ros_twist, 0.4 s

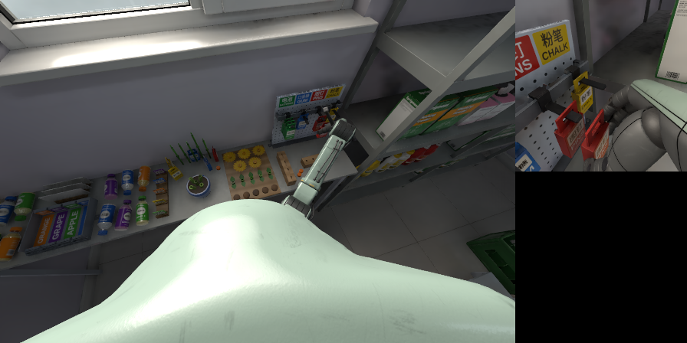R 661 -436 1028, 53 22 -82, 31 -95 -5, 47, tips 19 23 148, 31 90 150, 8 88 150, -14 51 69. Base. Camera 96 -10 1679, 50 -7 -87, -14 -99 0

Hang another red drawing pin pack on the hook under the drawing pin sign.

twist: {linear: {x: 0.047, y: 0.004, z: 0.000}, angular: {x: -0.02, y: 0.00, z: -0.02}}
gripper: {position: 0.032}
thumb: {thumb_x: 0.000, thumb_y: 0.000, thumb_z: 0.000}
index: {index_x: 0.000, index_y: 0.000, index_z: 0.000}
middle: {middle_x: 0.000, middle_y: 0.000, middle_z: 0.000}
ring: {ring_x: 0.000, ring_y: 0.000, ring_z: 0.000}
cmd_vel: {linear: {x: 0.000, y: 0.000}, angular: {z: 0.000}}
